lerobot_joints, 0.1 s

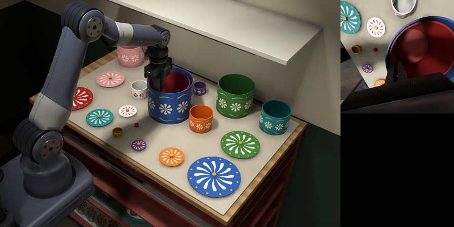R joints 3 41 73 0 66 -95, 571 -30 153, 0 0 -100, 100 3 0, 6. Torso joints 540. Base. Camera -357 -823 1038, 60 48 -64, 62 -78 0
{"j1.pos": 3.5, "j2.pos": 40.9, "j3.pos": 72.9, "j4.pos": 0.2, "j5.pos": 66.2, "j6.pos": -95.1, "grip.pos": 6, "t1.pos": 540.1, "forward.pos": 0.0, "left.pos": 0.0, "turn_left.pos": 0.0}

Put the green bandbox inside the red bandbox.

{"j1.pos": 3.5, "j2.pos": 40.5, "j3.pos": 72.5, "j4.pos": 0.2, "j5.pos": 67.1, "j6.pos": -94.9, "grip.pos": 7, "t1.pos": 540.2, "forward.pos": 0.0, "left.pos": -0.1, "turn_left.pos": 0.0}
